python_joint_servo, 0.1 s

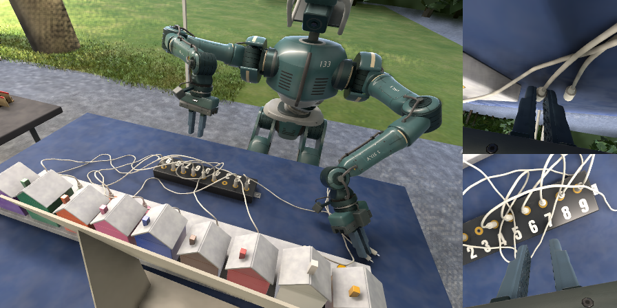R joints 117 61 -108 109 93 -85 57, 466 -296 171, 21 -5 -98, -17 -99 1, 24. L joints 95 21 -124 77 55 -78 -60, 622 252 24, 47 56 -68, -77 64 0, 10. Torso joints 261. Base. Camera 1067 -26 597, -77 -19 -62, -29 96 7
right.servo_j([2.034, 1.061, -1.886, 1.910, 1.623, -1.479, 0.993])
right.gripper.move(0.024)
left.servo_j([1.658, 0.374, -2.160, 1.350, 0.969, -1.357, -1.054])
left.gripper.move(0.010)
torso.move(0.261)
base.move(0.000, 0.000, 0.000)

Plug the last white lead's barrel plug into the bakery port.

left.servo_j([1.669, 0.371, -2.104, 1.291, 1.070, -1.394, -1.095])
left.gripper.move(0.000)
